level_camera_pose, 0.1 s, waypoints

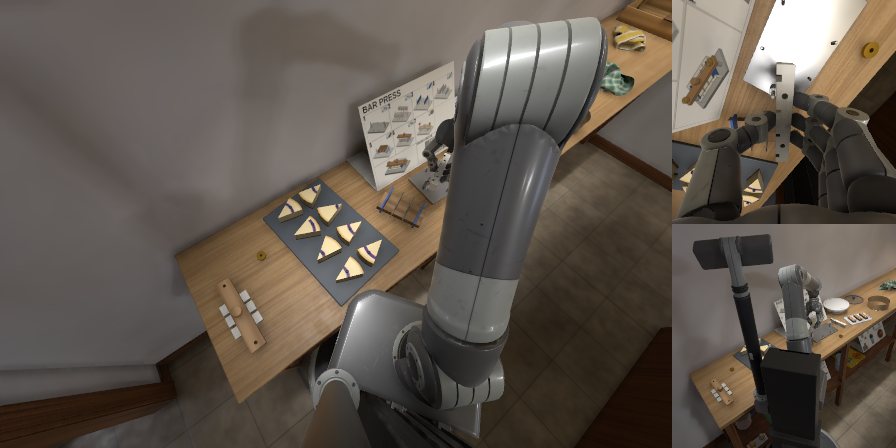R 336 613 528, 2 100 -4, 87 -4 -49, 16, tips 0 -21 175, 30 17 178, 0 17 178, -30 18 178. Base. Camera 755, 0 88 47, 100 0 0
R584653382502600496587496451016t500500500i500500500m500500500r500500500 B500500500

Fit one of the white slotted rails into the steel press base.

R601655386503600496565495424001t500509497i500496499m500496498r500496499
